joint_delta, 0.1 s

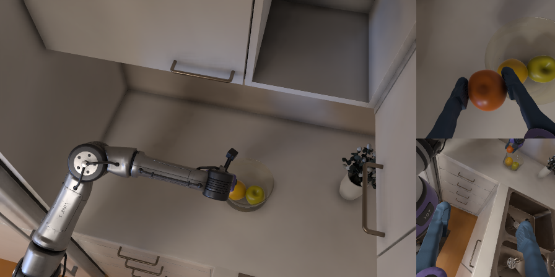R joints 100 33 -41 96 -56 89 -18, 380 -77 359, -4 81 -59, 98 13 12, 100. L joints -20 128 8 81 94 -85 -86, 444 663 141, -6 55 -83, 100 5 -4, 49. Torso joints 127. Camera 532 137 1136, -13 54 -83, 97 24 0

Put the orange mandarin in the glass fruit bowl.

R500500500499500500500500 L417493559370531552355496
